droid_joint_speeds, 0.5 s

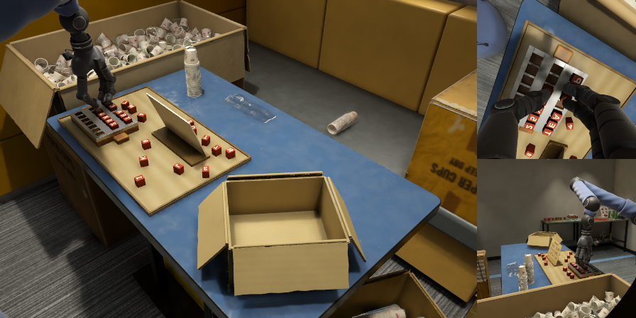R joints -30 121 24 121 -66 14 156, 618 -497 837, 7 -3 -100, 95 -29 7, 22, tips 0 -23 176, 15 20 177, -15 22 178. Torso joints 484. Base. Camera -432 -1117 1492, 77 13 -62, 16 -99 0

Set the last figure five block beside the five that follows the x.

[-0.03, -0.02, -0.02, 0.00, 0.04, -0.04, -0.01, 0.85, 0.000, 0.000, 0.000, 0.000, 0.002, 0.001, 0.000, 0.000, 0.000, 0.000, 0.000, 0.000, 0.000]
